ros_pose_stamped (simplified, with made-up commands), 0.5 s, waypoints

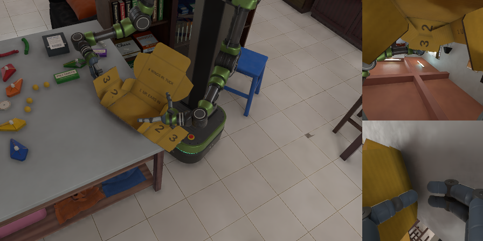R 543 -247 810, 16 67 -72, -17 -70 -69, 13, tips 0 -15 129, 12 14 130, -12 14 131. L 530 99 862, 0 -99 -13, 100 1 -4, 126, tips 0 101 128, 12 -101 129, -12 -100 130. Base. Camera 1216 702 1886, -54 -34 -77, -62 78 9
right_pose: {position: {x: 0.5431, y: -0.2473, z: 0.8099}, orientation: {x: -0.921, y: 0.112, z: -0.042, w: 0.371}}
right_gripper: {position: 0.0125}
right_thumb: {thumb_x: 0.0000, thumb_y: -0.0153, thumb_z: 0.1293}
right_index: {index_x: 0.0115, index_y: 0.0145, index_z: 0.1303}
right_middle: {middle_x: -0.0115, middle_y: 0.0142, middle_z: 0.1305}
left_pose: {position: {x: 0.5295, y: 0.0994, z: 0.8618}, orientation: {x: 0.520, y: 0.543, z: -0.476, w: 0.456}}
left_gripper: {position: 0.1261}
left_thumb: {thumb_x: 0.0000, thumb_y: 0.1007, thumb_z: 0.1284}
left_index: {index_x: 0.0115, index_y: -0.1013, index_z: 0.1292}
left_middle: {middle_x: -0.0115, middle_y: -0.1002, middle_z: 0.1300}
base: {forward: 0.0000, left: 0.0000, turn_left: 0.000}

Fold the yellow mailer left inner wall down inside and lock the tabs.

right_pose: {position: {x: 0.5434, y: -0.2473, z: 0.8096}, orientation: {x: -0.921, y: 0.112, z: -0.042, w: 0.371}}
right_gripper: {position: 0.0127}
right_thumb: {thumb_x: 0.0000, thumb_y: -0.0156, thumb_z: 0.1294}
right_index: {index_x: 0.0115, index_y: 0.0157, index_z: 0.1306}
right_middle: {middle_x: -0.0115, middle_y: 0.0149, middle_z: 0.1308}
left_pose: {position: {x: 0.5291, y: 0.0965, z: 0.8377}, orientation: {x: 0.513, y: 0.547, z: -0.485, w: 0.450}}
left_thumb: {thumb_x: 0.0000, thumb_y: 0.1029, thumb_z: 0.1264}
left_index: {index_x: 0.0115, index_y: -0.1024, index_z: 0.1282}
left_middle: {middle_x: -0.0115, middle_y: -0.1021, middle_z: 0.1282}
base: {forward: -0.0001, left: -0.0001, turn_left: 0.000}
